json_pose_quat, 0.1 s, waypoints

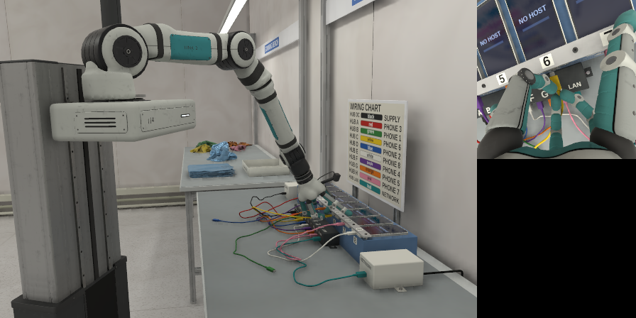R 484 567 939, 41 21 -89, -70 -55 -45, 10, tips 0 -12 132, 110 -35 132, 8 11 133, -8 10 133, -109 -36 133. Base. Camera 578 -819 1366, -27 95 -16, 96 27 -3
{"arm": {"position": [0.484, 0.567, 0.939], "rotation": [0.191, -0.870, 0.433, -0.139], "gripper": 0.010, "thumb": [0.000, -0.012, 0.132], "index": [0.110, -0.035, 0.132], "middle": [0.008, 0.011, 0.133], "ring": [-0.008, 0.010, 0.133], "little": [-0.109, -0.036, 0.133]}, "base": [0.000, 0.000, 0.000]}

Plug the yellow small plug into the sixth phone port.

{"arm": {"position": [0.485, 0.569, 0.938], "rotation": [0.187, -0.872, 0.430, -0.137], "gripper": 0.000, "index": [0.113, -0.036, 0.128], "middle": [0.003, 0.008, 0.129], "ring": [-0.003, 0.011, 0.131], "little": [-0.113, -0.037, 0.129]}}
